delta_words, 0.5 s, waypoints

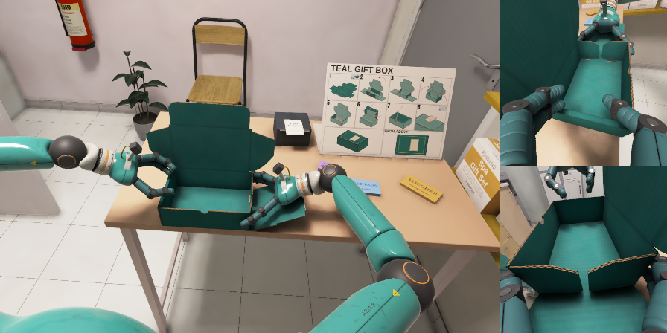R 13 624 580, -91 41 6, 7 3 100, 126, tips 0 -89 137, 12 87 138, -12 87 138. L -190 563 583, 80 55 24, 18 16 -97, 53, tips 0 35 145, 12 -34 147, -12 -34 147. Base. Camera 667, 2 66 75, 100 -4 0

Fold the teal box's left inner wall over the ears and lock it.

R right 0t500502500i500499501m500500500 L right 3 down 19 away 4 tipaway 3 cw 12 tipright 6 open 1t500501500i500499500m500499500 B500500500
